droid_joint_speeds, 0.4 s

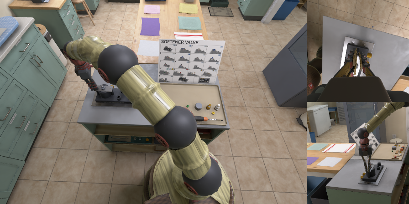R joints -27 39 20 60 0 61 -58, 689 342 122, -1 0 -100, 100 -8 -1, 7. Torso joints 266. Camera 44 174 861, 49 -17 -86, -32 -95 1

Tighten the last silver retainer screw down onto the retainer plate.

[0.02, 0.03, -0.01, -0.03, 0.01, 0.02, 2.10, 1.00, 0.000]
